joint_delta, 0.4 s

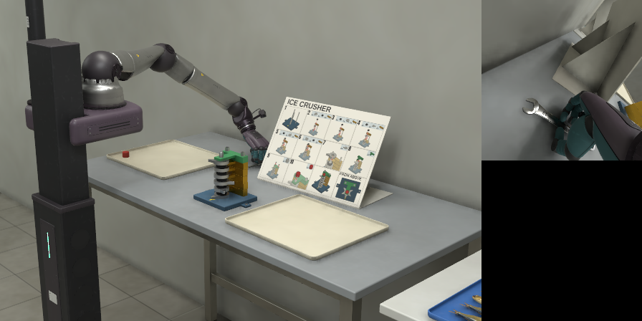R joints -22 92 -44 49 10 54 102, 673 -73 -4, 0 -1 -100, -2 -100 1, 6, tips 17 28 106, 19 54 107, 6 43 75, -10 40 67, -22 39 59. Torso joints 861. Base. Camera -1142 -1862 813, 66 69 -30, 72 -69 0

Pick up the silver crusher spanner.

R500502501498501501500496t500504499i500499499m500500498r500500497l501500497 B500500500
